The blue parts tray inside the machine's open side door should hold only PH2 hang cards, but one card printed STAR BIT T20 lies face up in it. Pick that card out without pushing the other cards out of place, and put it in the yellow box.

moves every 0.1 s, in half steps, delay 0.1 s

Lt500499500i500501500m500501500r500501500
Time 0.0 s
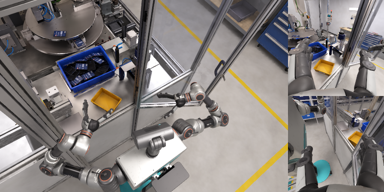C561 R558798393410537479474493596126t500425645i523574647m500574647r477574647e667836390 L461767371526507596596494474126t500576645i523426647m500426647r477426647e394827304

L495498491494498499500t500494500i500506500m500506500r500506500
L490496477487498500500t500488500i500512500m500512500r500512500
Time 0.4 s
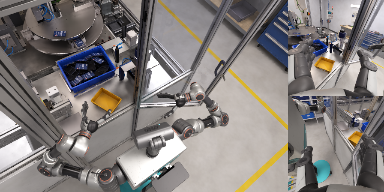C561 R558798393410537479474493596126t500425645i523574647m500574647r477574647e667836390 L459766367525514596597492476115t500568645i523435647m500435647r477435647e393824303

L474484430459492499500t500499499i500503499m500503499r500503499
L469482420453490498500t500500498i500502499m500502499r500502499
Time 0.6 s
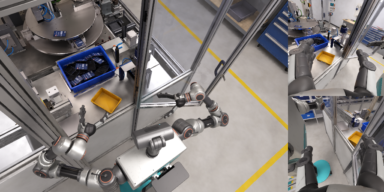C561 R558798393410537479474493596126t500425645i523574647m500574647r477574647e667836390 L456765360523526594597488480112t500565647i523435648m500435648r477435648e390815299

Re502500499 L470484422454490500500t500502498i500501499m500501499r500501499e489408450
L475486431459492499500t500499500e493420432
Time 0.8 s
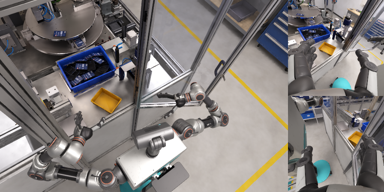C561 R558798393410537479474493596126t500425645i523574647m500574647r477574647e667836390 L453763351519542589598485486111t500565646i523437647m500437647r477437647e388805295

L479490446467494500500t500488502i500507501m500507501r500507501e498438428
L484492462477496500500t500498500i500501500m500501500r500501500e501458439
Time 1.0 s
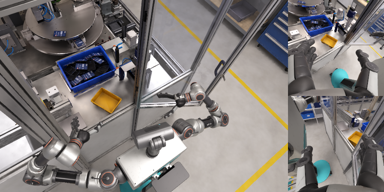C561 R558798393410537479474493596126t500425645i523574647m500574647r477574647e667836390 L450762344517554582598483491110t500565646i523437647m500437647r477437647e388796287

L490494480487498500500t500495500i500502500m500502500r500502500e502476463
L497498492494500499500t500504498i500498499m500498499r500498499
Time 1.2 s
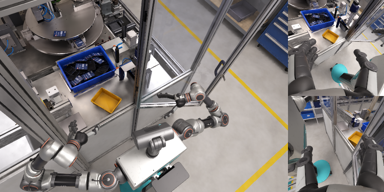C561 R558798393410537479474493596126t500425645i523574647m500574647r477574647e667836390 L449762340516560579598482494103t500560646i523440647m500440647r477440647e388791280

Li500498499m500498499r500498499
hold
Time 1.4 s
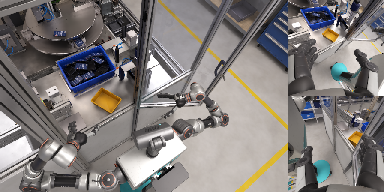C561 R558798393410537479474493596126t500425645i523574647m500574647r477574647e667836390 L448762340516561578598482494104t500561646i523439647m500439647r477439647e388790279

hold
B498500496
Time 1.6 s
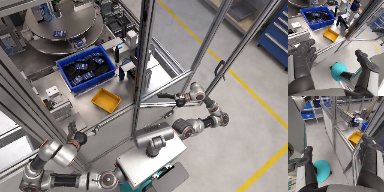C561 R558798393410537479474493596126t500425645i523574647m500574647r477574647e667836390 L448762340516561578598482494108t500563645i523438647m500438647r477438647e388790279

B491500487
B483500474
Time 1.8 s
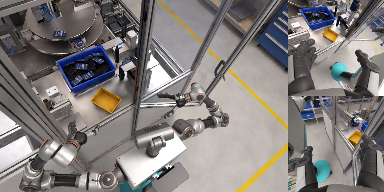C561 R559798393410537480475493597126t500425645i523574647m500574647r477574647e667836389 L449762340517561578598482493108t500564645i523438646m500438646r477438646e388790279

B474500462
B466499451
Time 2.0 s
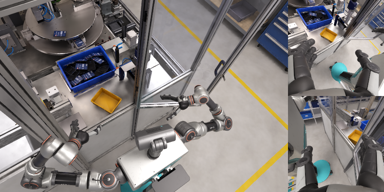C561 R565798389409537484480493598126t500425645i523574647m500574647r477574647e672836382 L453762342521561577598482488108t500564645i523438646m500438646r477438646e389790282

B460497442
B455495434
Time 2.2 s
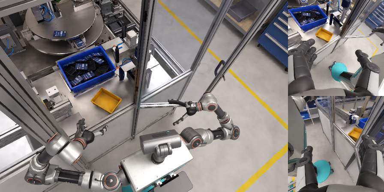C561 R577798380408537491488493599126t500425645i523574647m500574647r477574647e682836366 L462762342527561575596482480108t500564645i523438646m500438646r477438646e392790288

B452492429
B450489427
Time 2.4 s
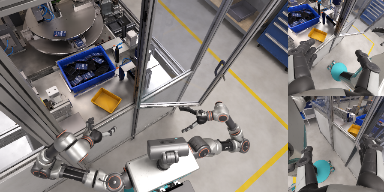C561 R592798368407537501498493600126t500425645i523574647m500574647r477574647e694836344 L473762343535561571594482470108t500564645i523438646m500438646r477438646e398790296

B451487426
B453485428
